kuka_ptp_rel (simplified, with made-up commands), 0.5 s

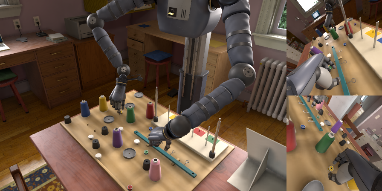R joints 56 42 -129 101 162 44 -70, 367 -175 36, 0 0 -100, 92 39 0, 18, tips 15 24 125, 15 70 125, 6 43 74, -10 40 66, -21 39 60. L joints 33 30 -51 60 87 -68 -83, 472 186 67, -13 0 -99, 2 100 0, 18, tips 15 -24 124, 15 -70 125, 6 -44 74, -10 -40 66, -21 -39 60. Torso joints 873. Base. Camera 1048 582 746, -65 -56 -52, -65 76 -1

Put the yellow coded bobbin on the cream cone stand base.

R: PTP_REL {A1 -1.16, A2 -0.83, A3 0.34, A4 -1.90, A5 -0.87, A6 -0.56, A7 0.88}
R: GRIP(3.0)
R: SET_thumb({thumb_x 0.0, thumb_y 9.5, thumb_z 0.1})
R: SET_index({index_x 0.2, index_y -8.6, index_z 0.1})
